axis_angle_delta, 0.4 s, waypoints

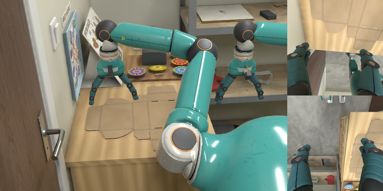R 438 -34 159, 0 0 -100, 0 100 0, 126, tips 0 -75 146, 12 74 147, -12 74 147. L 464 394 182, 0 0 -100, 0 -100 0, 126, tips 0 75 145, 12 -74 147, -12 -74 147. Base. Camera -660 364 801, 87 -6 -48, -9 -100 -4

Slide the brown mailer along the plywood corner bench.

right position: 0.0 -0.1 0.0; rotation: 0.97 -0.24 -0.09 0.1
left position: 0.0 -0.1 0.0; rotation: 0.73 0.66 0.21 0.1
base: 0.4 -5.1 5.3
